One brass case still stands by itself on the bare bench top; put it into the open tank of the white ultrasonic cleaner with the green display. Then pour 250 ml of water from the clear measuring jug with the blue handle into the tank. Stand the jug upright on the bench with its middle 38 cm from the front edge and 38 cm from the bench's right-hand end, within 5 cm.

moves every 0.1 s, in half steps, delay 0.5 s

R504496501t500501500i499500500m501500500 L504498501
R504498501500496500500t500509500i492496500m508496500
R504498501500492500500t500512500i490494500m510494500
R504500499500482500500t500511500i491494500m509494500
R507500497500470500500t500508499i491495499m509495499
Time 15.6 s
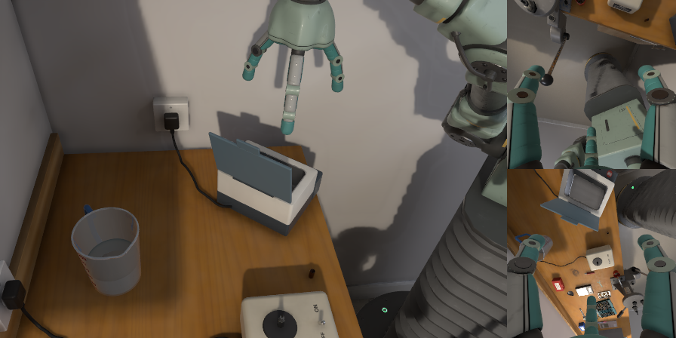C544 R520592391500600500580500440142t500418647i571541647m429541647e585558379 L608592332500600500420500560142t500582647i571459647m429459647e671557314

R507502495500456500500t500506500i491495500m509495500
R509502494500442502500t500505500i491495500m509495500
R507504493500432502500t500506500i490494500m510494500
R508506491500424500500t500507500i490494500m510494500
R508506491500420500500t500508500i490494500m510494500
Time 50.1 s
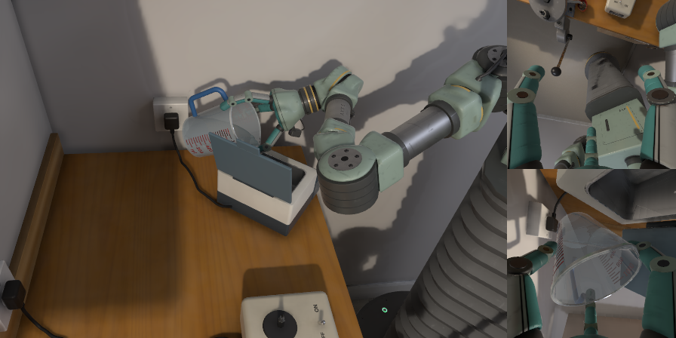C544 R500647440407536488500468405108t500438647i555530646m446529647e549624378 L607570332501600500420500560142t500582647i571459647m429459647e672534314

R508496499504500513500
R508496499504500513500
R508494499504500513500
R508494499504500513500
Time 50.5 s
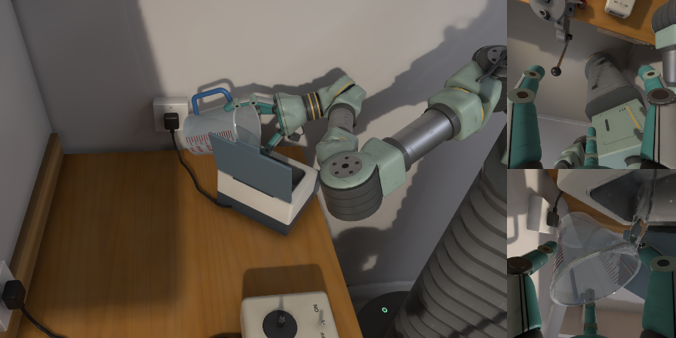C544 R501648440405529489502470404107t500437647i555528646m446528647e550627377 L607570332501600500420500560142t500582647i571459647m429459647e672534314

R508494499502500511500
R508494501502500511500
R508494501502500511500
R508494501504500511500
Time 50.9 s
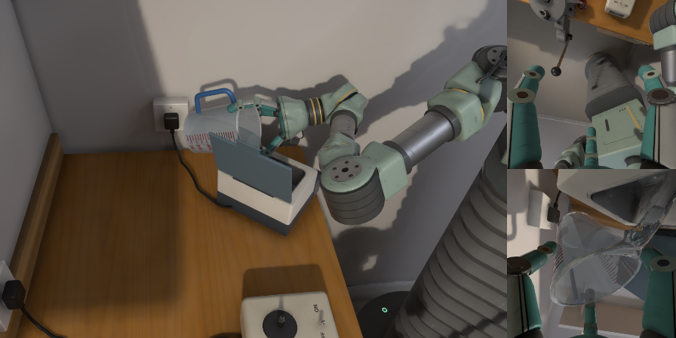C544 R502648439403523490504473404107t500437647i555528646m446528646e551629377 L607570332501600500420500560142t500582647i571459647m429459647e672534314

R508494499503500509500
R506496499503500507500
hold
hold
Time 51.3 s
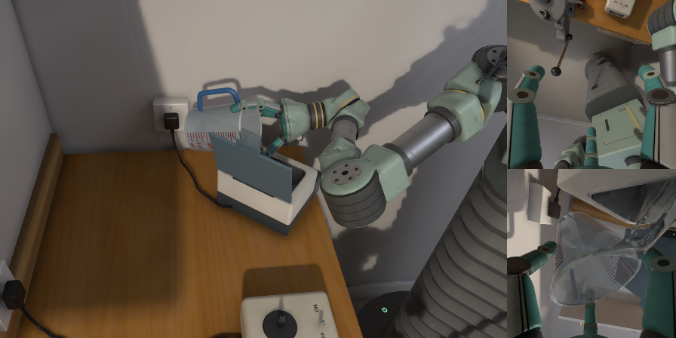C544 R502648439402517490506475403107t500437647i555528646m446528646e552630377 L607570332501600500420500560142t500582647i571459647m429459647e672534314

R504494501
R504494501500500502500
hold
hold
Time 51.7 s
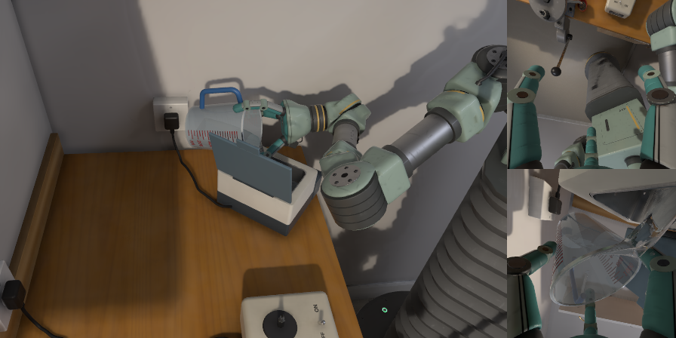C544 R503648439401513490507477403107t500437647i555528646m446528646e552631377 L607570332501600500420500560142t500582647i571459647m429459647e672534314

hold
hold
hold
hold
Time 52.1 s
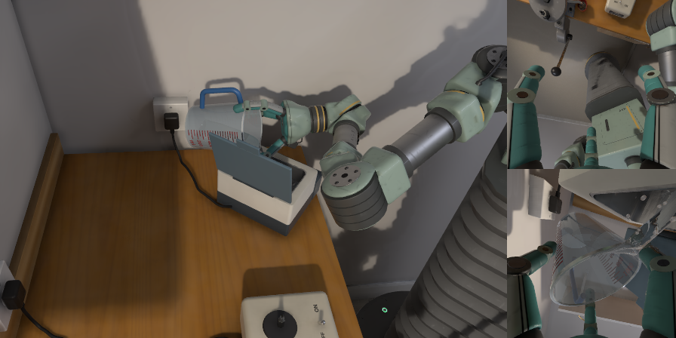C544 R503647439401512490507477403107t500437647i555528646m446528646e552631377 L607570332501600500420500560142t500582647i571459647m429459647e671534314

hold
hold
hold
hold
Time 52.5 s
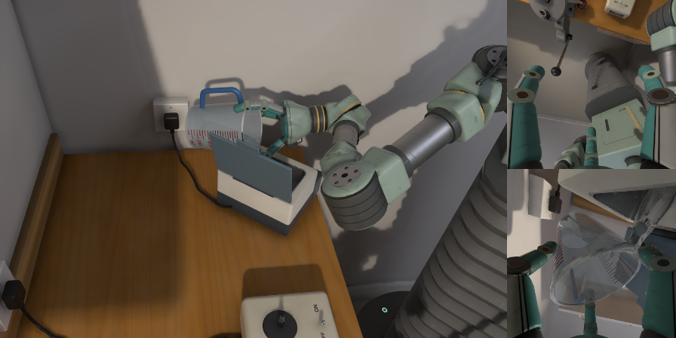C544 R503647439401512490507477403107t500437647i555528646m446528646e552631377 L608570332501600500420500560142t500582647i571459647m429459647e671534314

hold
hold
hold
hold
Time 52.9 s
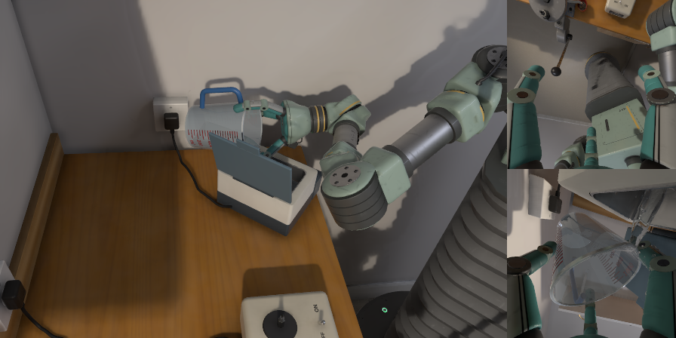C544 R503647439401512490507477403107t500437647i555528646m446528646e552631377 L607570332501600500420500560142t500582647i571459647m429459647e671534314

hold
hold
R502496502499500496500
R500496502496500489500
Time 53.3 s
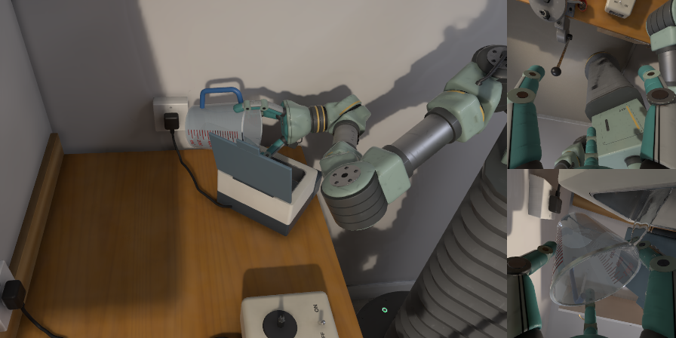C544 R503647439401512490507477403107t500437647i555528646m446528646e552631377 L608570332501600500420500560142t500582647i571459647m429459647e671534314

R495494503493500481500
R493492505491500472500
R491486506490500466500
R491482506488500463500
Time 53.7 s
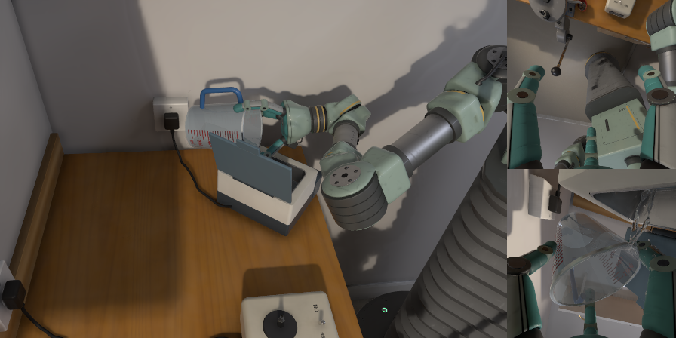C544 R503647439401512490507477403107t500437647i555528646m446528646e552631377 L608570332501600500420500560142t500582647i571459647m429459647e671534314

R491478505489500461500
R493476505488500463500
R495478503491500470500
R499482504494500479500
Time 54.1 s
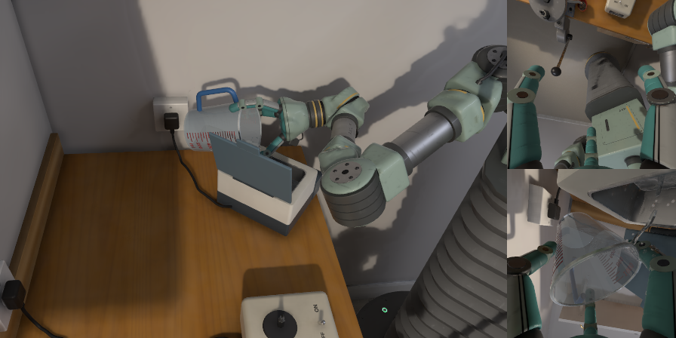C544 R501648440404525489503472404107t500437647i555528646m446528646e550627377 L608570332501600500420500560142t500582647i571459647m429459647e671534314

R502488502496500489500
hold
R504494501
hold
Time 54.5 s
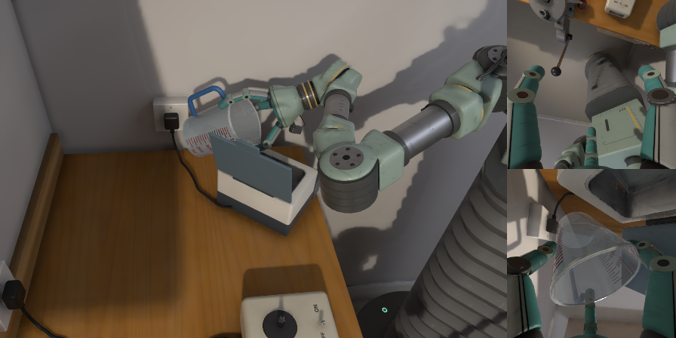C544 R499645440412546487495465407107t500437647i555528646m446528646e546618379 L607570332501600500420500560142t500582647i571459647m429459647e671534314

hold
hold
hold
hold
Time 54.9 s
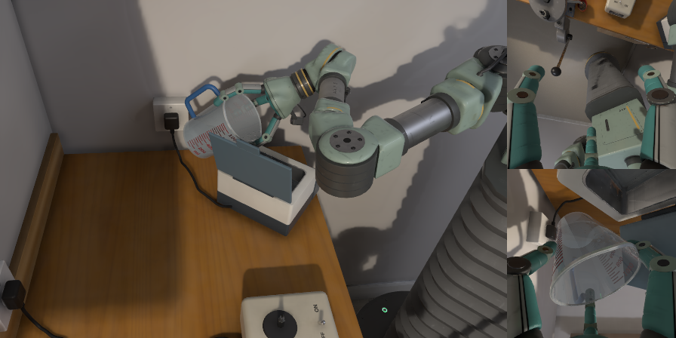C544 R499644440416553485493463407107t500437647i555528646m446528646e545614380 L608570332501600500420500560142t500582647i571459647m429459647e672534314

hold
hold
hold
hold
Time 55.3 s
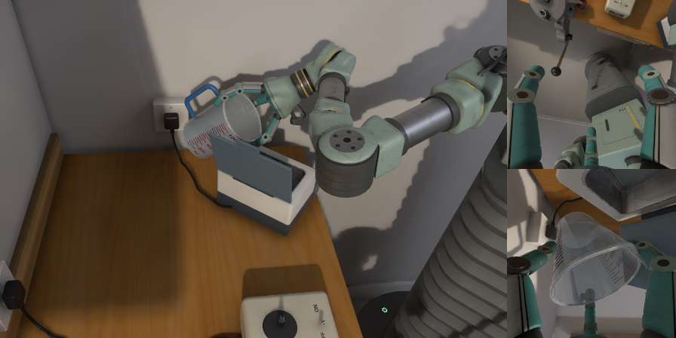C544 R499644440416552485493463407107t500437647i555528646m446528646e545615380 L608570332501600500420500560142t500582647i571459647m429459647e672534314

hold
hold
hold
hold
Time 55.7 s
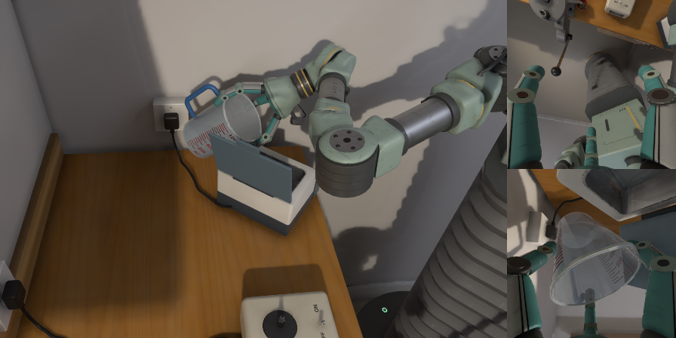C544 R499644440416552485493463407107t500437647i555528646m446528646e545615380 L608570332500600500420500560142t500582647i571459647m429459647e672534314

hold
hold
hold
hold
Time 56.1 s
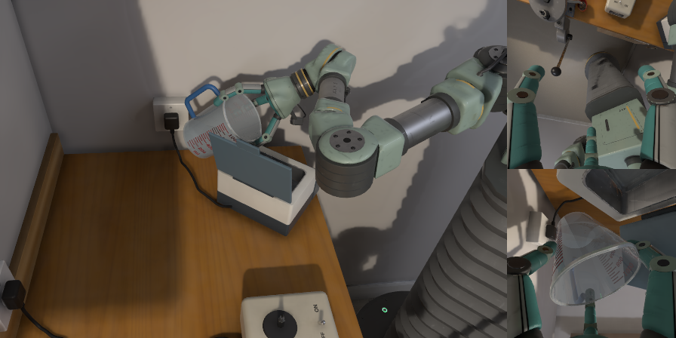C544 R499644440416552485493463407107t500437647i555528646m446528646e545615380 L608570332501600500420500560142t500582647i571459647m429459647e672534314

hold
hold
hold
hold
